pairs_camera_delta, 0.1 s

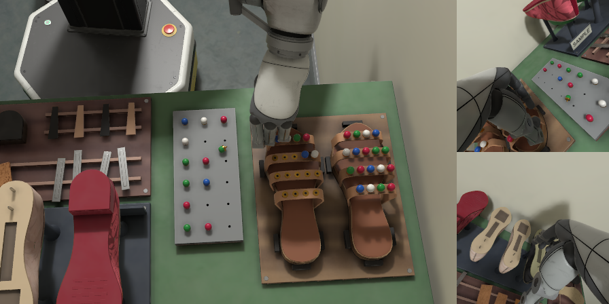R -398 -49 604, 1 37 93, -9 93 -36, 104, tips 9 -10 133, 25 112 135, 7 113 135, -11 113 131. L 58 -37 846, 1 44 90, 21 -88 42, 7, tips 17 -34 122, 18 -67 123, 6 -46 79, -11 -44 71. Base. Camera 839, -2 -37 -93

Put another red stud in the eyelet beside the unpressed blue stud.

R: position x=+0 y=+0 z=+0 | L: position x=-37 y=-17 z=+23 rotation rx=+0.2 ry=-0.2 rz=+0.2 grip=+1 thumb thumb_x=+0 thumb_y=+0 thumb_z=+0 index index_x=+0 index_y=+0 index_z=+0 middle middle_x=+0 middle_y=+0 middle_z=+0 ring ring_x=+0 ring_y=+0 ring_z=+0 | base forward=+0 left=+0 turn_left=+0.0
